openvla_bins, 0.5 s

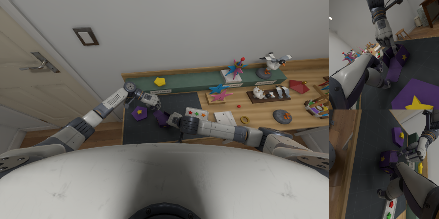R 81 92 676, 37 24 90, -85 -32 43, 41, tips 15 20 124, 26 112 120, 5 40 64, -10 37 58, -22 37 54. L -44 2 728, 40 53 75, -87 -5 50, 4, tips 15 -23 124, 21 -42 63, 5 -40 64, -10 -38 59, -21 -38 55. Base. Head 0 62. Camera 671, 0 -46 -89

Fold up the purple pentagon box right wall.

128 128 128 128 128 128 107 128 128 128 128 128 128 128 128 128 128 128 128 128 128 128 133 128 116 128 130 127 0 128 128 128 128 128 128 128 128 128 128 128 128 128 128 128 128 128 128 128 128
